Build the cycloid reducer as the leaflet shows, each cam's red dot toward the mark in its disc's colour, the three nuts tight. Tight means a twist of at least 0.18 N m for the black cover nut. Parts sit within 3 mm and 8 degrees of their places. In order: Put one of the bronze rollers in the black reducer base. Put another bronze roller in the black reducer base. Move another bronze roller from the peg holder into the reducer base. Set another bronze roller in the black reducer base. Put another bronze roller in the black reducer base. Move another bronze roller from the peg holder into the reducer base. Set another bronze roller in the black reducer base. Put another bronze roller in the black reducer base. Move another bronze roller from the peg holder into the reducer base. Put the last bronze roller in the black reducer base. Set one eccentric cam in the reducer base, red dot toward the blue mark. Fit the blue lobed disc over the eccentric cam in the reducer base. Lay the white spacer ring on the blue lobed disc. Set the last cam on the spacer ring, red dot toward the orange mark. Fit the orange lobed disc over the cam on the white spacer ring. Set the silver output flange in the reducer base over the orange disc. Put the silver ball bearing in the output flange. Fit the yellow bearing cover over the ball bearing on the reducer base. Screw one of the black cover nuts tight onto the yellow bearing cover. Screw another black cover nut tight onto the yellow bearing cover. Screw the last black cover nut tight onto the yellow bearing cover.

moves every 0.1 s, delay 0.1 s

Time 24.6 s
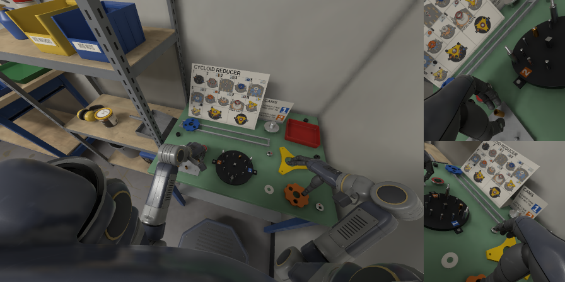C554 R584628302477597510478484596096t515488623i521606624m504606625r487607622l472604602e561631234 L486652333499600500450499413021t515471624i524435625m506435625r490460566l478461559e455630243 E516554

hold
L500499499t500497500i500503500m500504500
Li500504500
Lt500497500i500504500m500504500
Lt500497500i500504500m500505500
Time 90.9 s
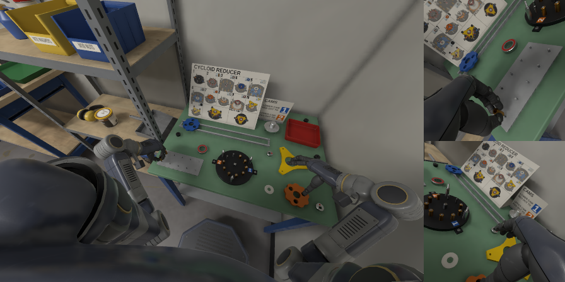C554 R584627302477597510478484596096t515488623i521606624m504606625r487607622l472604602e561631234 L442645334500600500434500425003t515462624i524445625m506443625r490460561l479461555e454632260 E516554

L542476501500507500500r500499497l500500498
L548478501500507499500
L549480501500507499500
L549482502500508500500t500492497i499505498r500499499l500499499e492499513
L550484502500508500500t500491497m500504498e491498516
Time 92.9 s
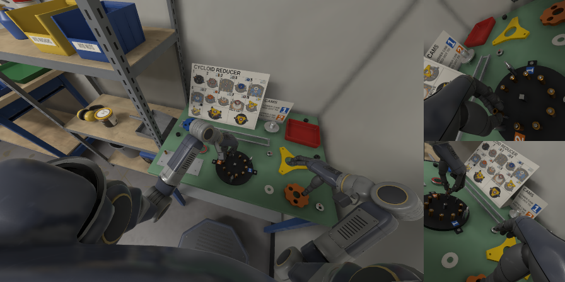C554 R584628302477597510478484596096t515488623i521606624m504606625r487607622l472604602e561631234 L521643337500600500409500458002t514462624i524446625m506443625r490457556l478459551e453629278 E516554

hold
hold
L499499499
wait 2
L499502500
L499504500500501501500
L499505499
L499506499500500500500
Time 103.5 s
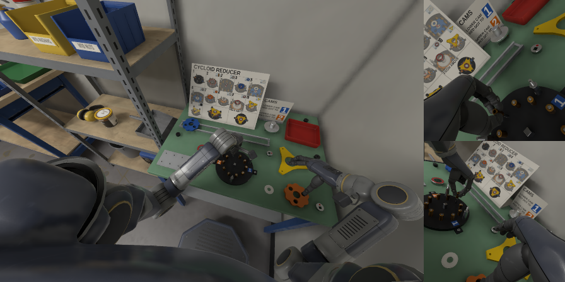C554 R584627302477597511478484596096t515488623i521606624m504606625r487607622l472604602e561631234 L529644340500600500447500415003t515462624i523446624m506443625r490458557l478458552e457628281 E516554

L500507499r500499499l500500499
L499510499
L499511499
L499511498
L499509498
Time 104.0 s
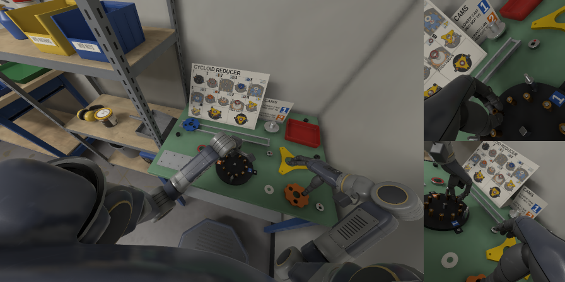C554 R584627302477597511478484596096t515488623i521606624m504606625r487607622l472604602e561631234 L529649340500600500447500415003t515462624i523446624m506443625r490457556l478458551e456629278 E516554

hold
hold
L500500499
hold
hold
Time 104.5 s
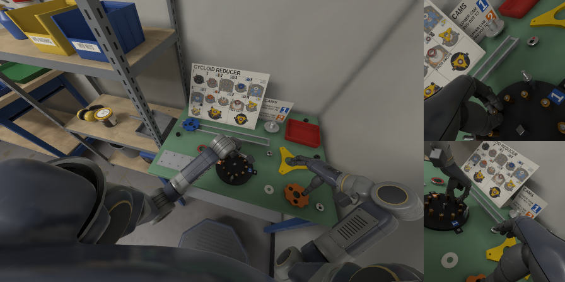C554 R584627302477597511478484596096t515488623i521606624m504606625r487607622l472604602e561631234 L529651340500600500447500415003t515462624i523446624m506443625r490457556l478458551e456629277 E516554

Ri501500500r500492501l500499501
Ri502500500m501500500r500462496l502480507
Rm502500500r502438471l505448498
Ri502500500m502500500r502449450l507439471
Rr503477452l505461452
Rl502488465
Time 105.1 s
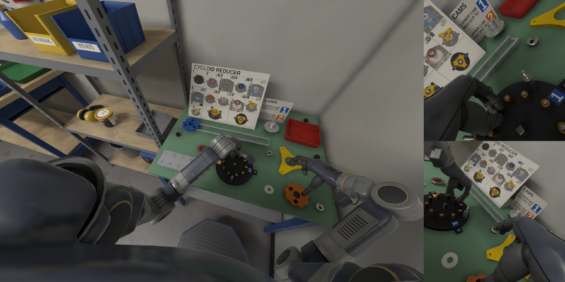C554 R584627302477597511478484596096t515488623i523605624m506606625r489544592l477550598e561631234 L529651340500600500447500415003t515462624i523446624m506443625r490457556l478458551e456629277 E516554

Rr500500492l500501484
Rr500500498l501500497
Rl501500498 Lt500497499i500501500m500503499
Lt500499500i500501500m500501500
Lt500502500i500499500m500498500
Lt500503500i500497500m500497500
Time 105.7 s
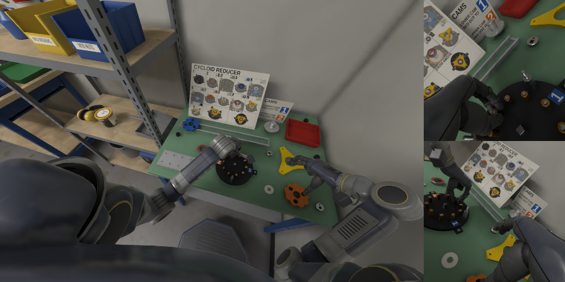C554 R584627302477597511478484596096t515488623i524605624m506606625r490540566l479538561e561631234 L529651340500600500447500415004t515463624i524446625m506443625r490457556l478458551e456629277 E516554

Rl500501499 Lt500504500i500495500m500496500
Lt500505500i500494500m500495500r500501502l500501501
Lt500504500i500495500m500496500r500500504l501503503
Lt500503500m500499500r500501504l500501504
Li500498501r500503504l501501503
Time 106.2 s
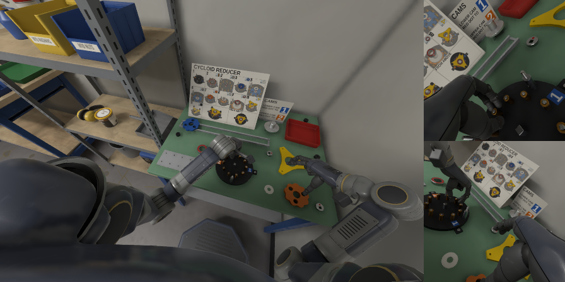C554 R584627302477597511478484596096t515488623i524605624m506606625r490540566l479539560e561631234 L529651340500600500447500415016t515468624i524439625m506437625r490457558l478460552e456629277 E516554

Lr500503504l501501505
R498502506500500499500t500508501i500489501m500492500 L499496500r500501505
R496506519499499497500t500512501i500485501m500488500 L499489500l500500504
R494510533498499495500t500513501i500487500m500488500 L497482499500500499500r500500502
R492514544498498493500t500512500i500489500m500488500 L493478498500501499500r500500501
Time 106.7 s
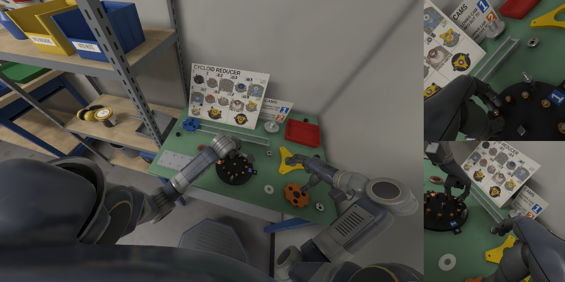C554 R583630308479597509476486596082t515498624i524592626m506597625r490540566l479539560e563631236 L529648340500600500447500415018t515469624i524437626m506437625r490460565l478461559e456629279 E516554

R491517548498498492500t500513500i500488500m500488500 L483474498500502498500
R491518549497498491500t500512500i500488500m500488500 L470471497499503496500
R491520548497498491500t500511500i500495500m500488500 L459473495499504495500
R491523547498499492500t500503500i500496500m500495500 L454478494499506495500
R492524540499499494500t500502500m500496500 L452483494500506495500
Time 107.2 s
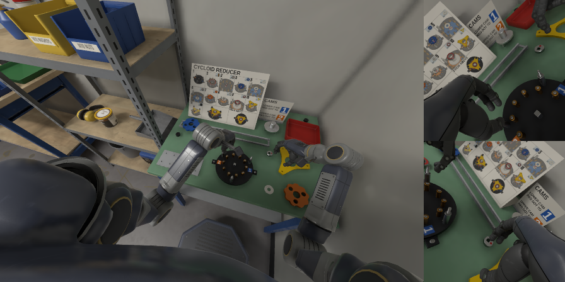C554 R580640334494600502471496596047t515516624i524578625m506578625r490540566l479539560e570628248 L515634338507600499443503418018t515469624i524437626m506437625r490460566l478461560e453630272 E516554

R494524528499499495500t500499500i500499500m500499500 L451487495500506494500
R497518516t500506499i499497499m500496499r500500499l500500499 L450489494499506494500
R499508506t500503500i500499500m500499500r500499500l500500499 L450491494499506494500
R500501500501500499500t500506500i500497500m500497500r500500499 L450494494500506494500
Rt500499500i500501500m500501500r500500501l500500501 L449496494500506494500
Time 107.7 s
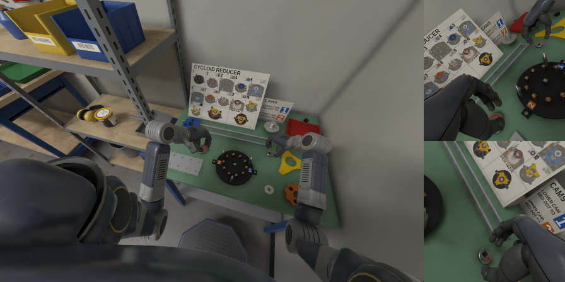C554 R578649345499600500470500595040t515519624i523574625m506575625r490540565l479539559e571627252 L491627336517598498435510424018t515469624i524437626m506437625r490460566l478461560e452631264 E516554

Ri500501500 L454499495500505495500
L464503497500504496500
L477504498500503498500
hold
L498500499
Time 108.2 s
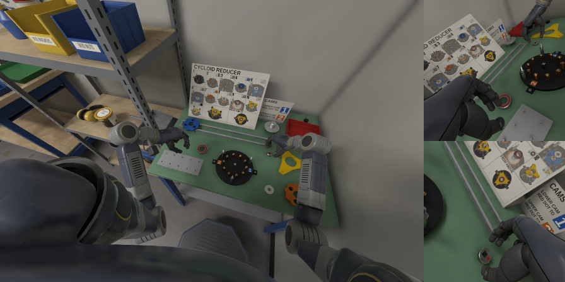C554 R578649345500600500470500595042t515518624i524575625m506575625r490540566l479539560e571627252 L470627334526597497430517431018t515469624i524437626m506437625r490460566l478461560e452631263 E516554

hold
hold
R499506500
R499513501
R499514500
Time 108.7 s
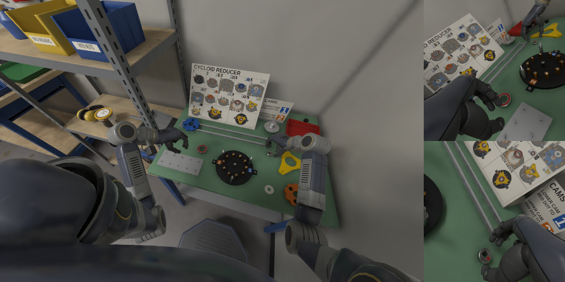C554 R578651345500600500470500595042t515518624i524575625m506575625r490540566l479539560e570627251 L470627334525597497430516431018t515469624i524437626m506437625r490460566l478461560e452631264 E516554

R500512499
R500508499
R500504499 L500499498500500499500
hold
Rt500504500i500496500m500496500 L500500499
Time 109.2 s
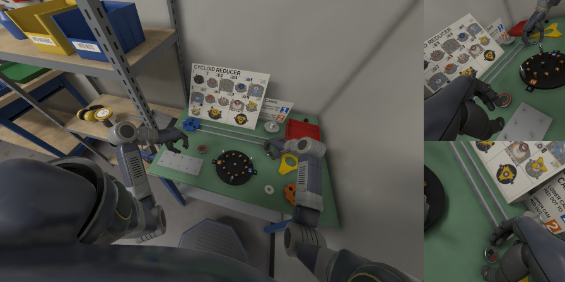C554 R578656345500600500470500595042t515518624i524575625m506575625r490540566l479539560e570627250 L470627334526596497430517431018t515469624i524437626m506437625r490460566l478461560e452631264 E516554

R500501499t500505500
Ri500495500m500496500
Rt500504500i500495500m500496500
Rt500504500i500495500m500496500
Rt500504500i500495500m500496500
